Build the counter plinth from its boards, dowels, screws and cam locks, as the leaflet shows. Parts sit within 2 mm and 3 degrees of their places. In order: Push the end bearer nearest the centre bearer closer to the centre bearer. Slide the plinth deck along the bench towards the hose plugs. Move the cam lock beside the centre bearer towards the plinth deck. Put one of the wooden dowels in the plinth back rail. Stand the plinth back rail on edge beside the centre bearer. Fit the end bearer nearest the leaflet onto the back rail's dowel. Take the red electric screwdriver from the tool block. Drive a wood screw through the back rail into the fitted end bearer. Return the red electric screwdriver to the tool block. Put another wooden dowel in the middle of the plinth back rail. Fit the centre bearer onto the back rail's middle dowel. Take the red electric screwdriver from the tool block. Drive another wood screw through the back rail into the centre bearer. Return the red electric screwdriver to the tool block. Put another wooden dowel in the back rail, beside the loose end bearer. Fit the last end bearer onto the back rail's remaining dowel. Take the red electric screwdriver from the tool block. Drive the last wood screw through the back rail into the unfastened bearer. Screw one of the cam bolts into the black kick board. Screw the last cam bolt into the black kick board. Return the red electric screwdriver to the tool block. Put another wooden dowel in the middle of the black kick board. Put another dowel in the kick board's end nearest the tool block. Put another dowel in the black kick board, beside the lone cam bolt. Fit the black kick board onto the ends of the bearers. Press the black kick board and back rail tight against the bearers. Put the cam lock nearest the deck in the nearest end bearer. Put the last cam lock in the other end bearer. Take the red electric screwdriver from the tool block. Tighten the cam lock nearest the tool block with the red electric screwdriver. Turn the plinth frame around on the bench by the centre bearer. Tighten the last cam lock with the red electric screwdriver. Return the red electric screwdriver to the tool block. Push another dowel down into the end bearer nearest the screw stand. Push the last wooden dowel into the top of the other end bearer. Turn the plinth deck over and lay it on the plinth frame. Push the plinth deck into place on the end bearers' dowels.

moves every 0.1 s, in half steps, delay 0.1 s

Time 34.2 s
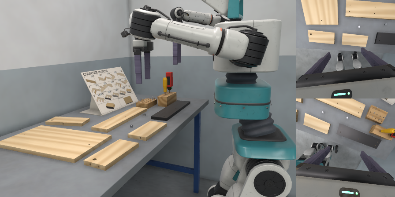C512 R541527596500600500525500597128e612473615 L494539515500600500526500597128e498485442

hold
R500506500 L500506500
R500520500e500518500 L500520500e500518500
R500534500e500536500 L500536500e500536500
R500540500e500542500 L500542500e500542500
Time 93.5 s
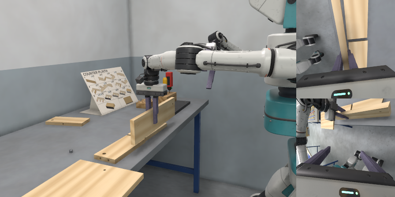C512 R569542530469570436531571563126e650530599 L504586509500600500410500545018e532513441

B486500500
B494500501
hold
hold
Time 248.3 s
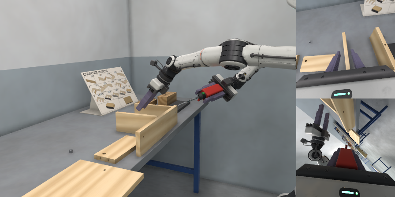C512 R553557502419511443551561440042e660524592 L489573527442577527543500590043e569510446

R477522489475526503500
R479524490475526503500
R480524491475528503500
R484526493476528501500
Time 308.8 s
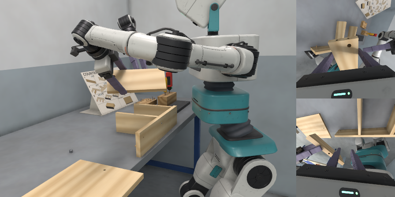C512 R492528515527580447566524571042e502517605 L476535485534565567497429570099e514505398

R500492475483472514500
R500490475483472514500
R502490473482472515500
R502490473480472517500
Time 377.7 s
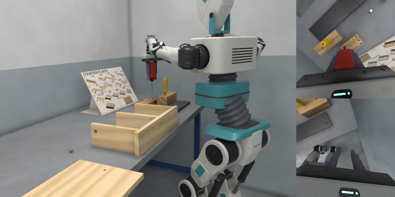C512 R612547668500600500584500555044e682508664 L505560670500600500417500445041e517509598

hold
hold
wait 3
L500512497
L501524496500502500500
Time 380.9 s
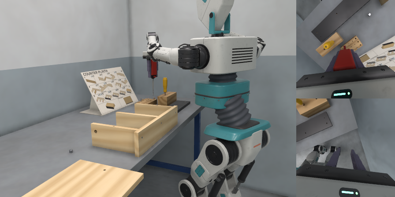C512 R612547668500600500584500555044e682508664 L507555667500600500417500444041e512511596

R477512489500508500540 L502498476
R455524477500518500540 L502500448e428544462
R444530471500522500540 L500506432e421540452
R435534469500526500540 L505506419e422524445
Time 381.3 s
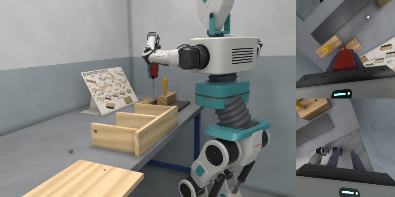C512 R606551665501600500588499547045e678508666 L507555660499600501417500445041e504516592

R425542464501530501540 L509506407e420512433
R417546459501534501540 L506510398e421504423
R414544456499534501530 L506510395e427490418
R415546457499534501500 L507508397e434478413
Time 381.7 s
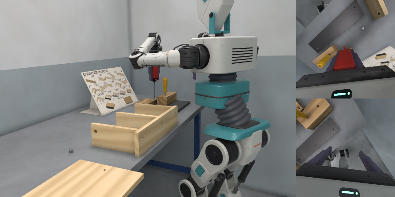C512 R587561655501600500597499522124e658508673 L509558638499600501417500445041e483519573

R415546460501534501500 L507506397
R415544460501534501500 L507508397
R414546459500534503500 L507508397
R415546460500534503500e408510493 L507508397e461428398
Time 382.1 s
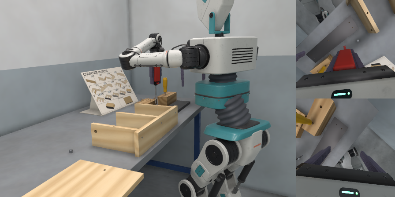C512 R570570647501600500600499500124e642509675 L511560618499600501417500445041e475519560

R417544459500534503500 L507508397e466424395
R417544459500534503500 L506504395e478478407
R414546459501534501500 L506508401499500499500e485502416
R414546459500534500500 L505506434e492504443
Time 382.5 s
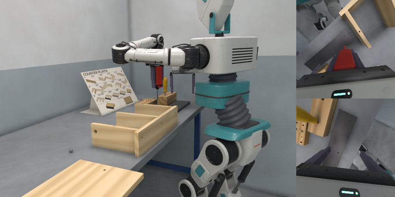C512 R552580637501600500596499474124e621512672 L512561596499600501417500445041e469510539

R418544460500534503500 L504500473
R445530476500522503500
R479510493
L500498500
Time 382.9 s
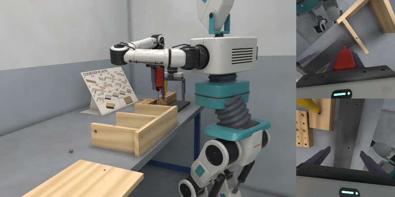C512 R537588630501600500589499455124e603517665 L513562590500600500417500445041e468511532

R501498501 L500498500
hold
hold
R499528501
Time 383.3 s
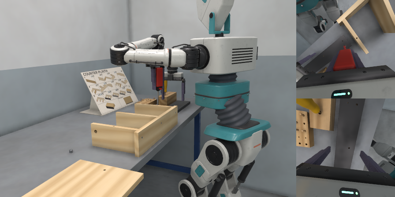C512 R538588630500600500590500455124e604517665 L513562590500600500417500445041e468511532

R497558500500502500500
R497564500
R499556501
R500546500
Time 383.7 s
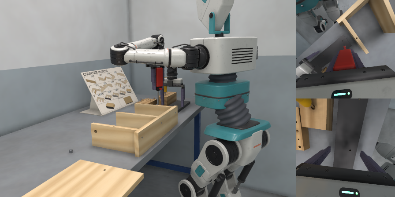C512 R537599631501600500589499455124e603522665 L513562590500600500417500445041e468511532

R500534500
R500518500
R500506500
hold
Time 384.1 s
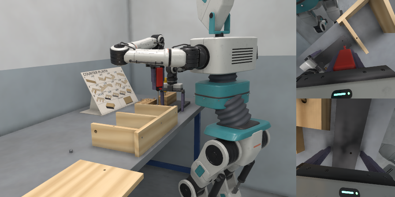C512 R537605631501600500589500455124e603526664 L513562590500600500417500445041e468511532

R500500500500500500460
R500500500500500500460
R500500500500500500460
R500498500500500500460
R500498500500500500460
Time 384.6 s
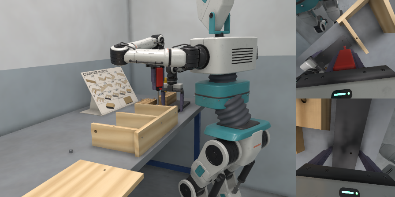C512 R537605631501600500589500455101e603526664 L513562590500600500417500445041e468511532

R500498500500500500490
R500498500500500500490
R500498500500500500490
hold
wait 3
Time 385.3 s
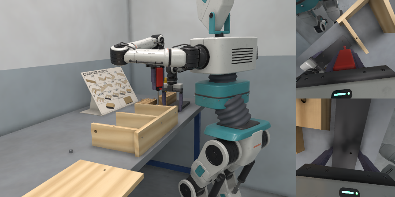C512 R537605631501600500589499455100e603526664 L513562590500600500417500445041e468511532

hold
hold
R501496499
hold
R500496500
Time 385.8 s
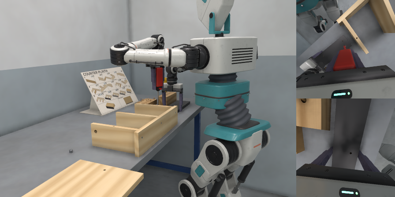C512 R537605630501600500589499455100e603526664 L513562590500600500417500445041e468511532

hold
hold
L499514499
L499528499
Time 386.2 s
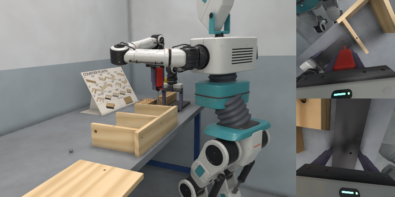C512 R537605631501600500589499455100e603526664 L513562590500600500417500445041e468511532

L499524499
L499514499
hold
L501500499
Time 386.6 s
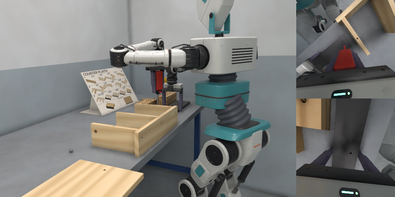C512 R537605631501600500589499455100e603526664 L512567590500600500417500445041e468513531

hold
hold
L500500500
L500504500
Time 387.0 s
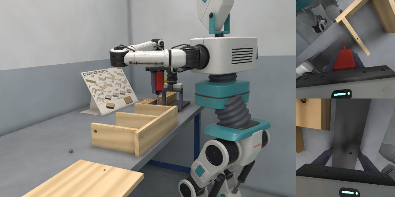C512 R537605631501600500589499455100e603526664 L512568590500600500417500445041e468513531

L500506500
L500506500
L500504500
L501506499
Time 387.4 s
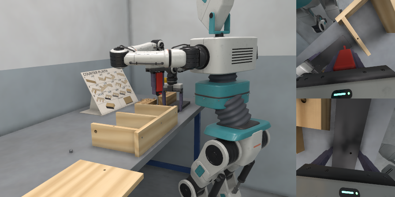C512 R537605631501600500589499455100e603526664 L512569590500600500417500445041e467514531

hold
hold
hold
L500506497499502499500
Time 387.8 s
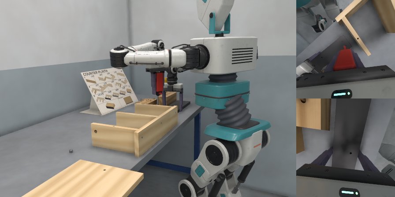C512 R537605631501600500589499455100e603526664 L512569590499600501417500444041e467514531

hold
hold
L501508499
L501512499
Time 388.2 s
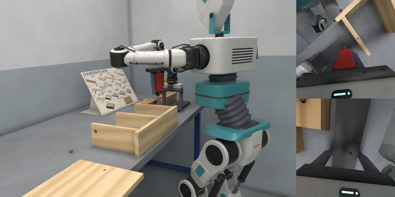C512 R537605631501600500589499455100e603526664 L512569590500600501417500445041e467514530

hold
L500514497
hold
hold
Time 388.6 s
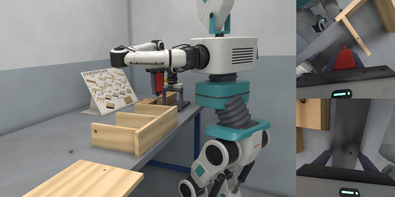C512 R537605631501600500589499454100e603526664 L512569590500600501417500445041e467514531

L501514496
hold
L500516497
L500518497
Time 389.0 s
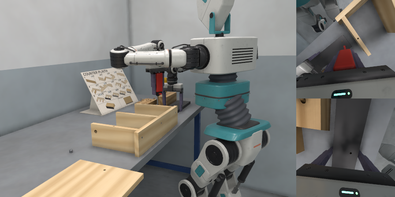C512 R537605631501600500589499454100e603526664 L512570590499600501417500444041e467514530

L501522496
L501524496
hold
hold
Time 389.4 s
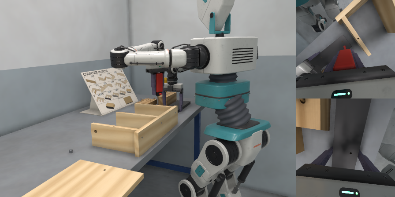C512 R537605631501600500589499454100e603526664 L512570590499600501417500444041e467515530

L500522497
hold
hold
hold
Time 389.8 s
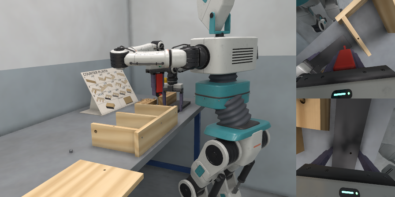C512 R537605631501600500589499454100e603526664 L512570590500600501417500444041e467515530

hold
hold
L501520496
L501524496
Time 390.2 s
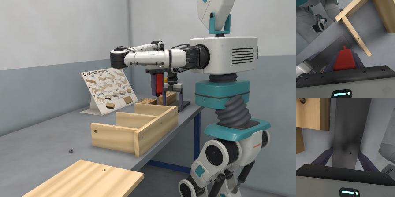C512 R537605631501600500589499454100e603526664 L512571590500600501417500444041e467515530

L500526497
L500526497
hold
L501526496
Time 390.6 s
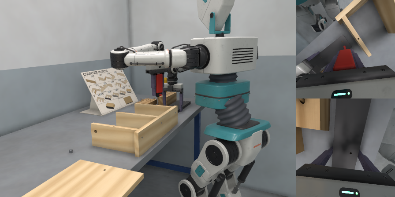C512 R538605631501600500589499454100e603526664 L512571590500600501418500443041e467515530

L501528496
hold
L500528497
hold
hold
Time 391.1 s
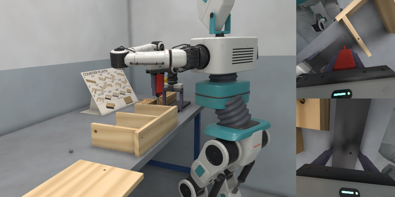C512 R538605631501600500589499454100e603526664 L512571590499600501418500443041e467515530

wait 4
L500522497
L500514497
L501504496
L501492496
L503476497
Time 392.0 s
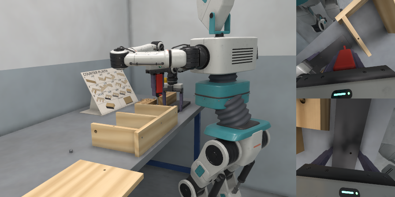C512 R537605630501600500589499455100e603526664 L512571590500600501417500445041e467515530

L503464500
L500474500
hold
hold
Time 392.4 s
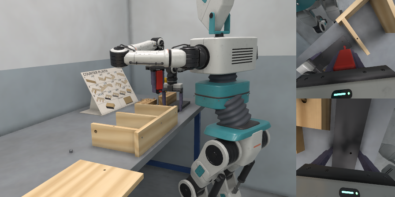C512 R537605630501600500589499455100e603526664 L512566590500600500416500445041e468513531

hold
hold
R500498500500500500524 L479498513500484500500
R500494500 L457494525500470500500
R500474500 L449492531500466500500
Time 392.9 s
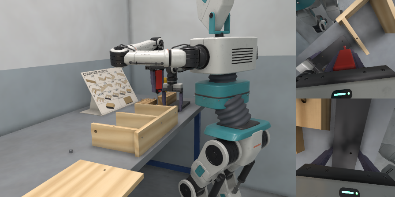C512 R537605631501600500589499455100e603526664 L511566591500600500419500441041e468513531

R500452500 L450492529501464501500
R500442500 L452494528501464501500
R501444499 L449494531501464501500
R500464500 L435492539499454501500
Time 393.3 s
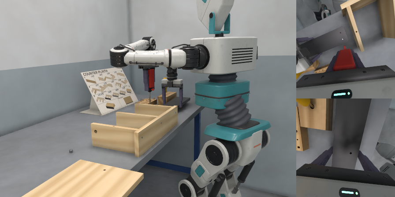C512 R537597630501600500589499455100e603522665 L499564597500600500438500422041e468513531

R500488500 L419488549499444501500
R501500501500500500500 L412488553501440501500e504488530
L412488553501438501500e506484531
R501502499 L412488553501436501500
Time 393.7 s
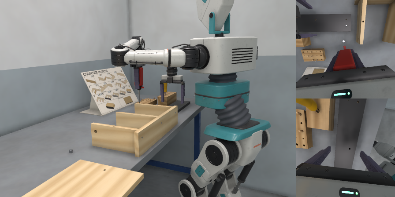C512 R537592631500600500589500455124e603519665 L480562608501600499479499402041e468511537

L411488555501436501500
L411488555501438504500
L418488551501442504500
L450490532501464501500
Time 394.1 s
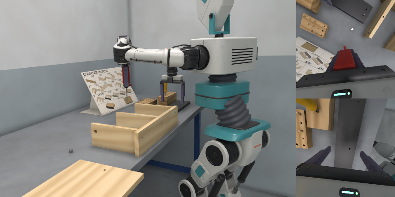C512 R537592630500600500589500455124e603519665 L461560620501600499527499404041e471509549

L483494511
hold
hold
L501498501
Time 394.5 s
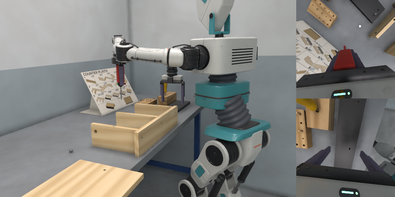C512 R537592630500600500589500455124e603519665 L456560622500600500537500407041e472509551

hold
R500502500 L501498501
L501498501
hold
L501498501
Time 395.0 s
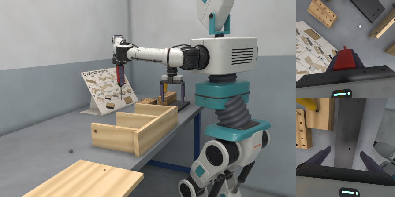C512 R537593630500600500589500455124e603519665 L457560623500600500537500407041e472509551

hold
L500498500
B499500496
B499500483
B500500465
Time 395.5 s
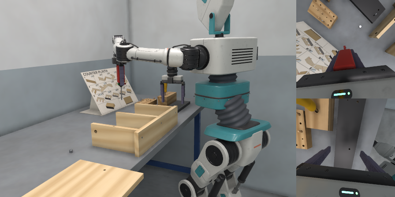C512 R538593631501600500589500454124e604519665 L457560624501600500536500407041e472509552

R503500503 L504498504 B501500450
B500500441
B500500437
R501500499 L500496500 B500500439
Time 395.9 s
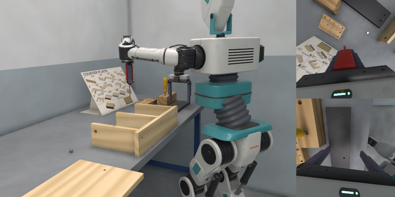C512 R551593640500600500580500440124e620519663 L471560646501600499520499402041e473509570

L500496500501500501500 B500500447
B500500460
B500500477
L496498499
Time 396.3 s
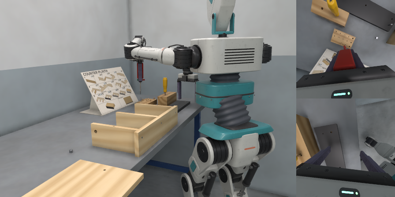C512 R565593646500600500571500429124e638520659 L486560664500600500506500400041e478509590

R499500499 L494498497
L497498497
hold
R500500500
